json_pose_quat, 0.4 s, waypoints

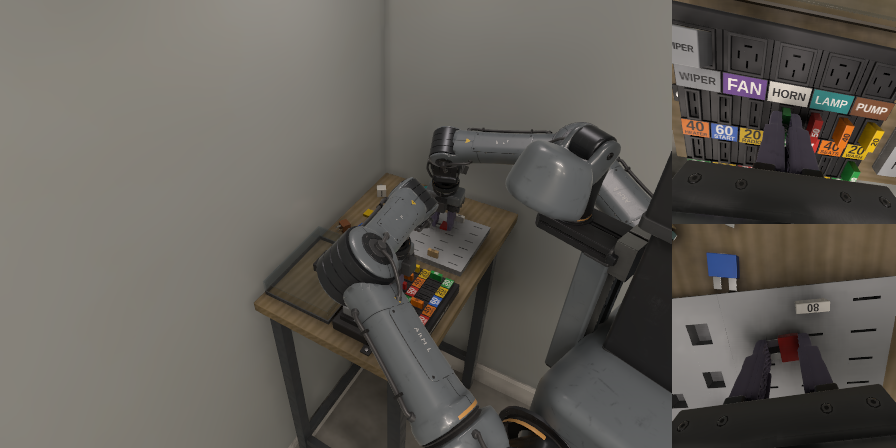R 636 -318 34, 4 -8 -100, -92 -39 -1, 32. L 518 -26 67, 0 0 -100, 30 -95 0, 8. Base. Camera -74 531 948, 63 -44 -64, -61 -79 -7
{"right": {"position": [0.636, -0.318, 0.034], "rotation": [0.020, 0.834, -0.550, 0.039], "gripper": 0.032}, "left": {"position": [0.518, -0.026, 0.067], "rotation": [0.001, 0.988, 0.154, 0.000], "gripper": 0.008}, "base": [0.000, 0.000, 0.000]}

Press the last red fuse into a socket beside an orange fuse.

{"right": {"gripper": 0.043}, "left": {"position": [0.518, -0.026, 0.068], "gripper": 0.019}}
